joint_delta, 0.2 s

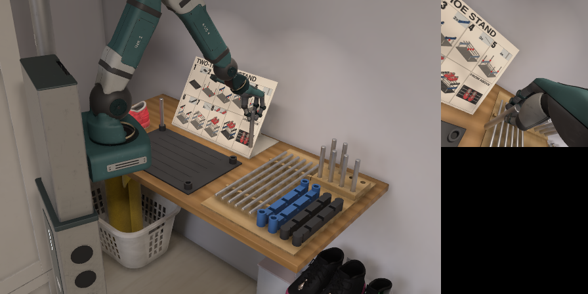R joints -4 20 127 -8 0, 558 50 206, 6 1 -100, 100 6 6, 6, tips 15 36 124, 25 57 127, 6 56 125. Torso joints 698. Base. Camera -290 -1240 929, 43 76 -48, 88 -48 2

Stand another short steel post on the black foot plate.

R461505546451508494t503517494i497486494m500493496 B500500500
